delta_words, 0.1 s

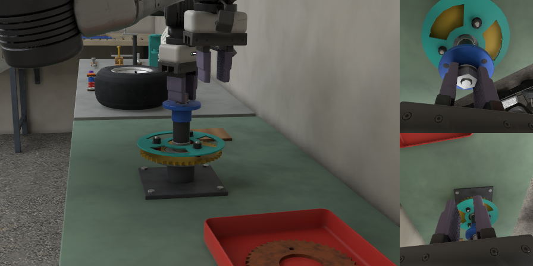R 27 147 907, 0 100 0, -96 0 -30, 23. L -31 221 1098, 0 100 0, -60 0 -80, 25. Base. Camera 418, 1 27 96, 100 -3 0

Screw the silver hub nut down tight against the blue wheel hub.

R right 0 L away 1 cw 28 close 10 B500500500
